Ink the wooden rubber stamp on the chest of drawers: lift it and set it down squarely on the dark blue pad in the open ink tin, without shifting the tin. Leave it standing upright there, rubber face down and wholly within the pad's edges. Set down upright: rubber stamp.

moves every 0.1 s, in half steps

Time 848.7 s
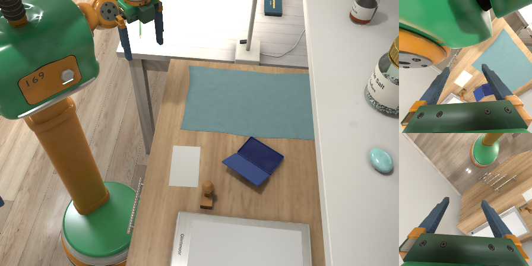C554 R404658320500600500578500562080e360610343 L469660431500600499578500562080e472612481

R498500502 L498500502
L507506487496502498500
L522516465491506495496
L538526440485512494500
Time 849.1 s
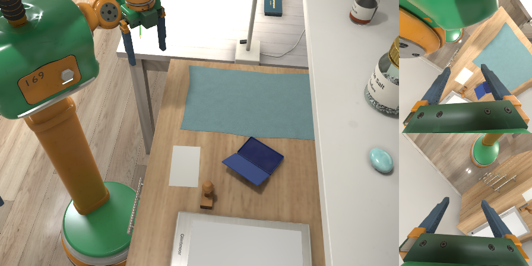C554 R404658320500600500578500562080e360610343 L472662426502600496580501560076e474612480

L549534418481516490500
L554538408477516488500e530486459
L556538405477516488496e529488457
L554538406475516489500e531494454
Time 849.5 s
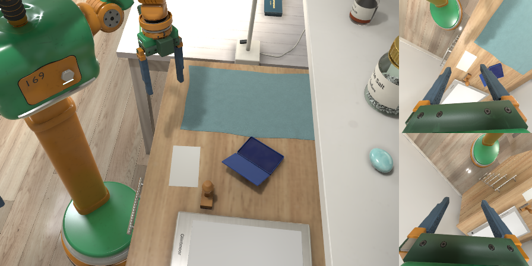C554 R404658320500600500578500562080e360610343 L483669410506598483586503552072e480609471

L554540406474518487500e533498452
L554542406474518487500e533502450
L554544406474518487495e532506444
L552544408475516489500e532512444
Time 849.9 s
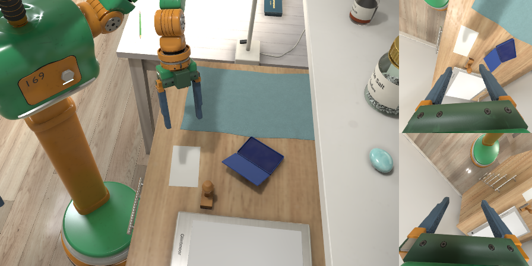C554 R404658320500600500578500562080e360610343 L494678390511594467592503540067e487609459

L551548410475516489500e530516440
L547550414475516489500
L542552421477516488497
L531548436479512488500
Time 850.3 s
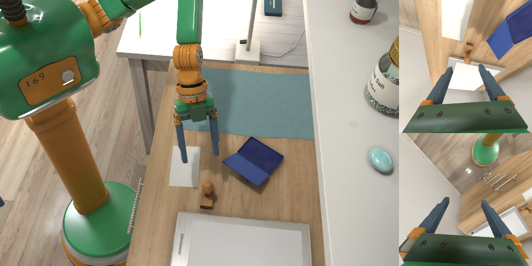C554 R404658320500600500578500562080e360610343 L505690370513586450596502527064e493613446

L521542455483510492500
L509528475489506495500
hold
hold
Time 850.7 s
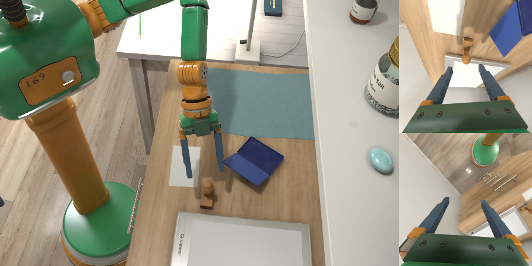C554 R404658320500600500578500562080e360610343 L507695365514582445597500524064e495617440

hold
hold
hold
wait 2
L496500504
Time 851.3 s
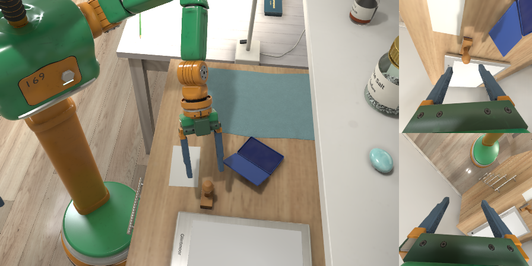C554 R404658320500600500578500562080e360610343 L507695365514582445597500524064e495617440

hold
hold
hold
L503524492498502500491
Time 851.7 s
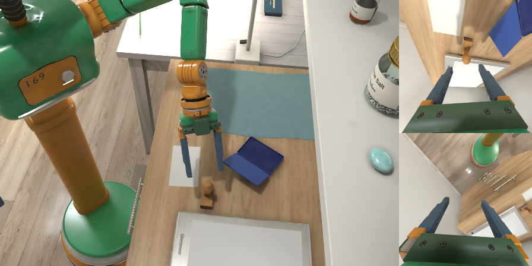C554 R404658320500600500578500562080e360610343 L507696365514582444597500524064e495617440

L508548483498502500485
L509564475
L509566473
L506550479
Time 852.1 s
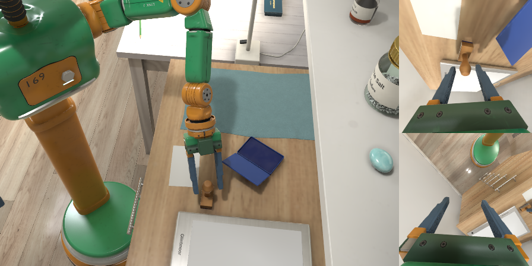C554 R404658320500600500578500562080e360610343 L510709359513582444597501523049e497625432

L503528490500500498500
L500510498
hold
hold
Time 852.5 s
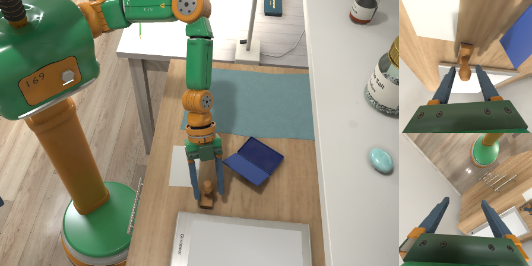C554 R404658320500600500578500562080e360610343 L510711358514582444597500523049e498628430

L498500502500500500470
hold
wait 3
L496500502500500500492
hold
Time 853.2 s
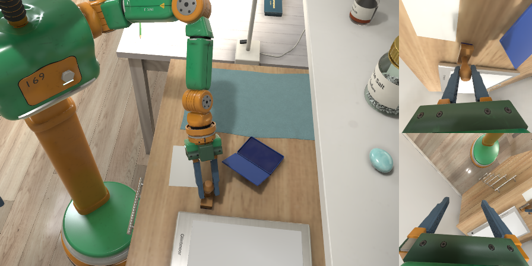C554 R404658320500600500578500562080e360610343 L510711358514582444597500523026e498628430

hold
L498500502
hold
L498490502
L502470504500498500500
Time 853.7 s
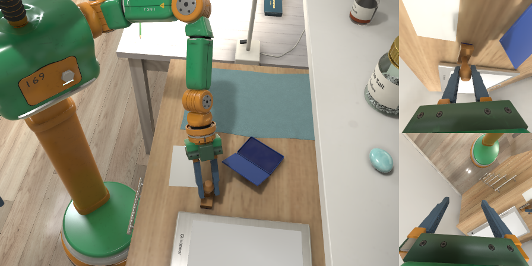C554 R404658320500600500578500562080e360610343 L510710358513582444597500523026e498627430

L509450509500490500500e496472521
L518438518500476500500
L531438529500464500500
L542442538500460498500
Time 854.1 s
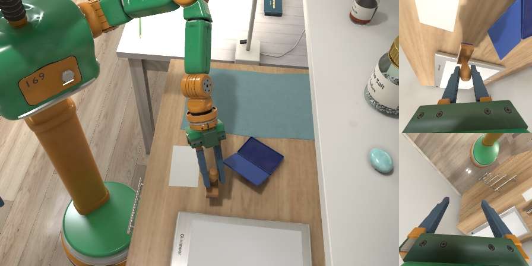C554 R404658320500600501578500562080e360610343 L514698361521582447593500538026e497621436

L551454543500460498500
L558464548500460500500
L564474553500460500500
L566486555500460498500
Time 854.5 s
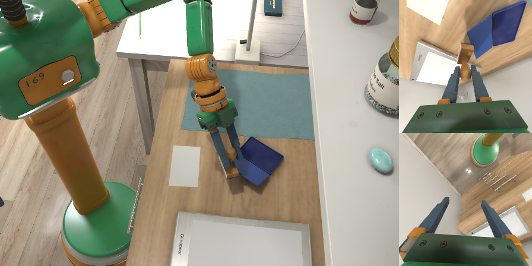C554 R404658320500600501578500562080e360610343 L525690371535582454579501562026e496617443

L565496557502458498500
L565504557502458498500
L563514558502458500500
L560526556500458500500
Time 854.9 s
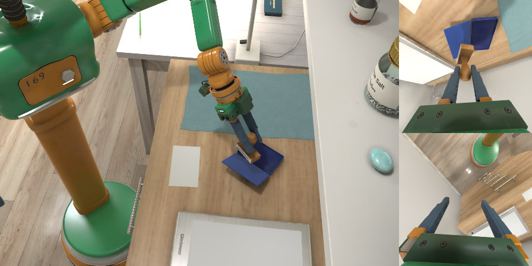C554 R404658320500600500578500562080e360610343 L539691382546582466558501582026e496618446

L554538550502460498500
L543548544502464498500
L530550531502470498500
L514544519500482498500
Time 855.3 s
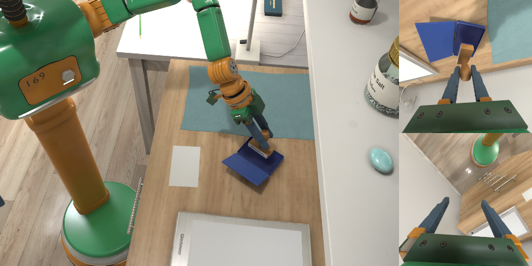C554 R404658320500600500578500562080e360610343 L548700391553582479535500594026e498623442

L503532510
L498516504
hold
hold
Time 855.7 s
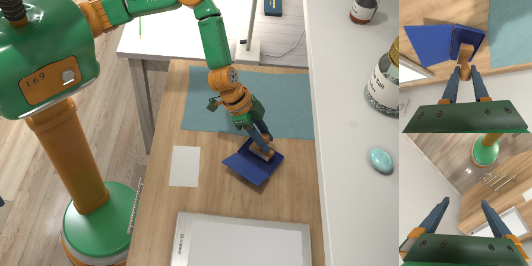C554 R404658320500600500578500562080e360610343 L549705392554582481533500595026e498625440

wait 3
L498498500
hold
hold
L496498502
hold
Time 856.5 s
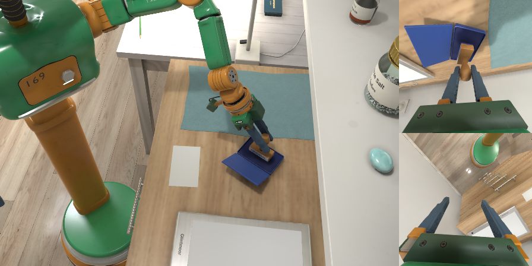C554 R404658320500600500578500562080e360610343 L549704391554582481533500595026e498625440

hold
L498502502
L498506504
L496508504
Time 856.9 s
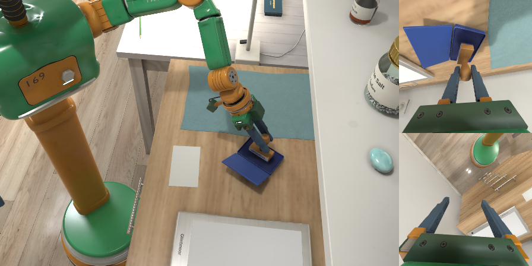C554 R404658320500600500578500562080e360610343 L549705392554582481533500595026e499625440

L496508504
L496508504
L496506504
L496506504
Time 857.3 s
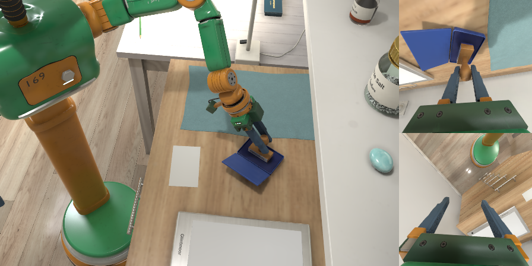C554 R404658320500600500578500562080e360610343 L549707392554582481533500595026e499626440

L498506502
L498506500
L498504500
L498500502
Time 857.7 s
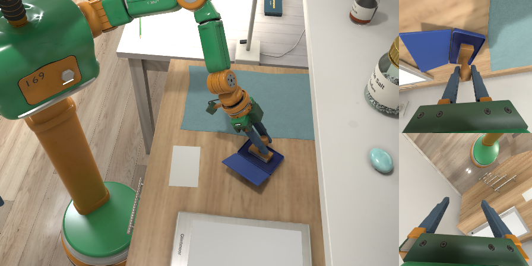C554 R404658320500600500578500562080e360610343 L549708392555581481533500595026e499627440

hold
hold
hold
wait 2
L498500500500500500522
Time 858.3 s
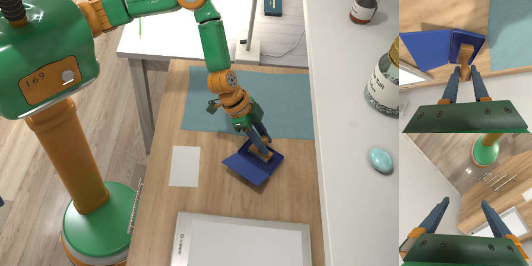C554 R404658320500600500578500562080e360610343 L549708392554582481533500595026e499627440

hold
hold
L498498502
L496496502500500500516
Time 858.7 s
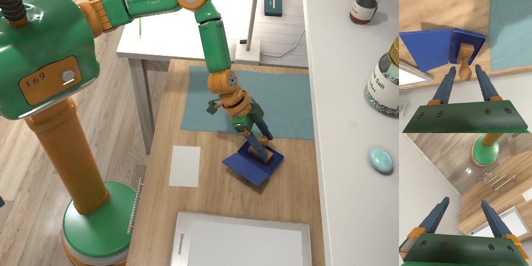C554 R404658320500600500578500562080e360610343 L549708392554582481533500595058e499627440

L489482505
L479464508500500500506
L467442512
L457428515500500500506
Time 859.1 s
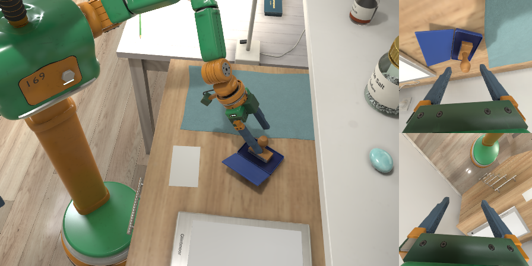C554 R404658320500600501578500562080e360610343 L545701394554582481533500595070e498622445

L451424515
L453428515500498500504
L459442512
L467456512
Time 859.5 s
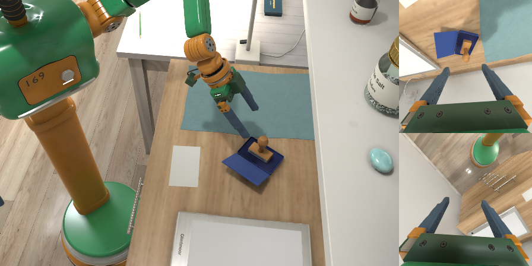C554 R404658320500600501578500562080e360610343 L535685397555582481532501595080e493615453

L481476508
hold
hold
hold
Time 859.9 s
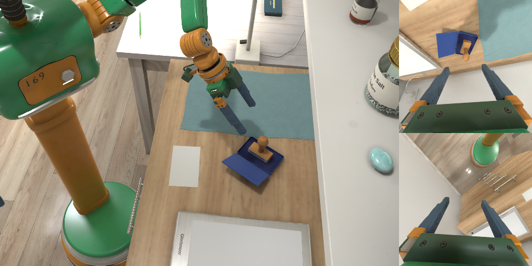C554 R404658320500600500578500562080e360610343 L534683397554582481532501595080e492614455

hold
hold
hold
hold
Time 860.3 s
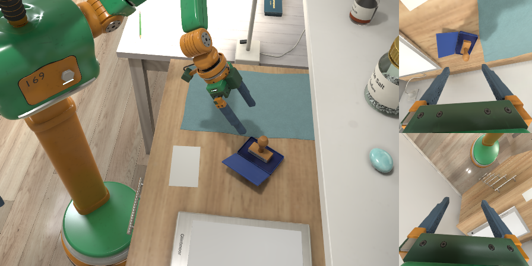C554 R404658320500600500578500562080e360610343 L534683397554582481532501595080e492614455

hold
hold
hold
hold
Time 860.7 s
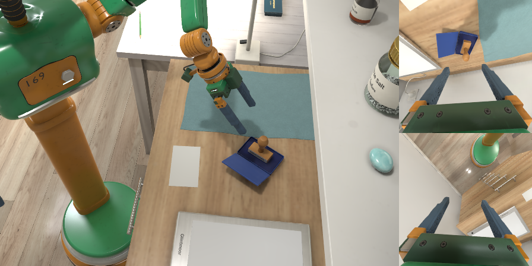C554 R404658320500600500578500562080e360610343 L534683397554582481532501595080e492614455

done
